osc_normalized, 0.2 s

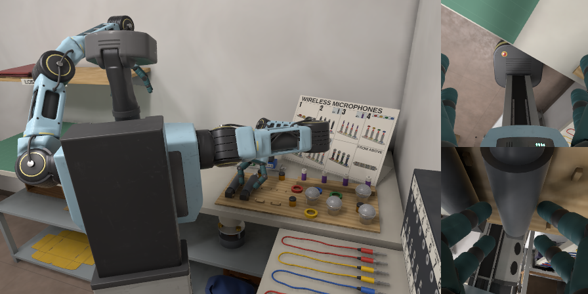R 309 -353 828, -45 44 -78, -49 -85 -20, 39, tips 18 -28 131, 19 28 131, -19 27 131, -19 -27 131. L 482 38 1179, 0 0 -100, 0 -100 0, 112, tips 19 66 131, 19 -66 131, -19 -66 131, -19 66 131. Base. Camera -713 -133 1441, 91 -11 -40, -14 -99 -6

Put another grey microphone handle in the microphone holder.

[-0.003, 0.003, -0.014, 0.000, 0.000, 0.000, 0.31, 0.000, 0.000, 0.000, 0.000, 0.000, 0.000, 0.000, 0.000, 0.000, 0.000, 0.000, 0.000, 0.000, 0.000, 0.000, 0.000, 0.000, 0.000, -1.00, 0.000, 0.000, 0.000, 0.000, 0.000, 0.000, 0.000, 0.000, 0.000, 0.000, 0.000, 0.000, 0.000, 0.000, 0.000]
